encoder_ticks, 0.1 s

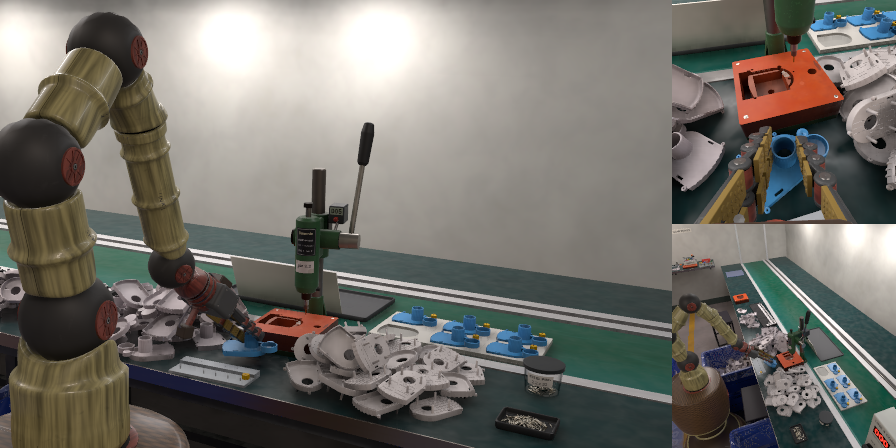R joints -11 -15 55 117 33 -29 -16, 553 31 67, 75 -12 -65, -16 -99 0, 27. Torso joints 72. Base. Camera -725 -763 596, 89 42 -20, 43 -90 3
1918,1880,2673,3379,2426,1716,1868,27,72,0,0,2048

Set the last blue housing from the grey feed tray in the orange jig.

1887,1922,2538,3409,2629,1742,1721,16,72,0,0,2048
